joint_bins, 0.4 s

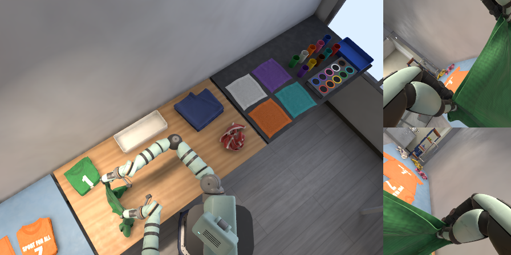R joints 80 70 -57 96 75 -58 56, 649 -226 1150, 37 9 -92, 90 22 38, 0, tips 13 35 105, 18 41 105, 3 38 106. L joints 126 26 -94 97 96 -107 147, 518 -57 1151, 38 7 -92, -90 -18 -38, 0, tips 11 -36 105, 18 -41 105, 4 -41 104. Torso joints 270. Base. Camera 248 74 2662, -4 -39 -92, -100 -2 5

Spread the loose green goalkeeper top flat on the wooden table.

130 120 126 118 128 127 125 0 128 128 128 128 128 128 128 128 128 122 131 128 126 122 133 122 0 128 128 128 128 128 128 128 128 128 128 68 81 128
